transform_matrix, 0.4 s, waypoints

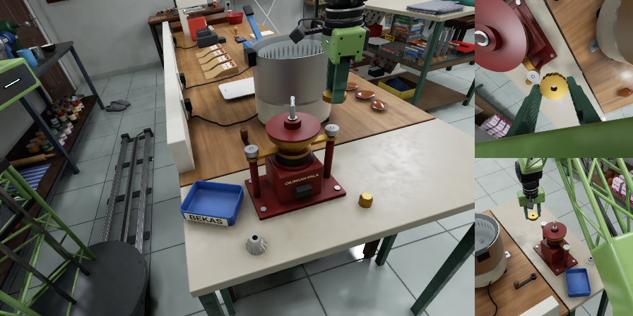R 962 22 204, -1 0 -100, 7 100 0, 46. Base. Camera 788 -480 461, -8 78 -62, 99 0 -13
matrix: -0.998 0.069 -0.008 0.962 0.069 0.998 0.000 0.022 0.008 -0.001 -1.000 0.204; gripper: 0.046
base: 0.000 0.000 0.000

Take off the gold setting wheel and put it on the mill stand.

matrix: -0.996 0.090 -0.001 1.009 0.090 0.996 -0.004 0.053 0.000 -0.004 -1.000 0.070; gripper: 0.039
